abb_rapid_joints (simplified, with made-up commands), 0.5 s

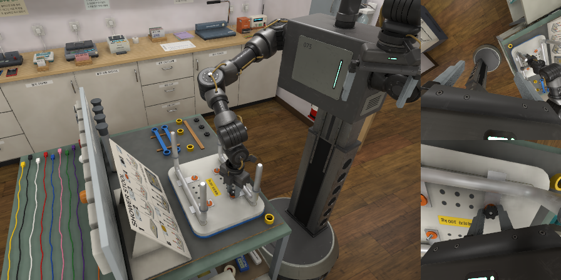R joints 73 -1 -105 77 -72 -12 155, 472 -7 63, -1 0 -100, -23 97 0, 29. L joints 160 45 -108 136 -78 58 -141, 302 280 557, 0 0 -100, 64 -76 0, 110. Torso joints 852. Base. Camera 937 552 876, -43 -67 -61, -84 54 -1
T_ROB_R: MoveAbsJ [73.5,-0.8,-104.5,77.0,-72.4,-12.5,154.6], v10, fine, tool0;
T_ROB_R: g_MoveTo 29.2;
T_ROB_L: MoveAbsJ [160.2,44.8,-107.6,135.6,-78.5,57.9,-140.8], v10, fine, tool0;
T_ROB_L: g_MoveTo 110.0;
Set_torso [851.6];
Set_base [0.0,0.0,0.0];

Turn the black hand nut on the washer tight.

T_ROB_R: MoveAbsJ [78.7,-2.7,-114.4,79.1,-64.5,-6.6,104.0], v80, fine, tool0;
T_ROB_R: g_MoveTo 41.2;
T_ROB_L: MoveAbsJ [160.1,44.8,-107.5,135.8,-78.3,57.8,-140.6], v10, fine, tool0;
Set_torso [852.5];
Set_base [-0.1,0.0,0.0];
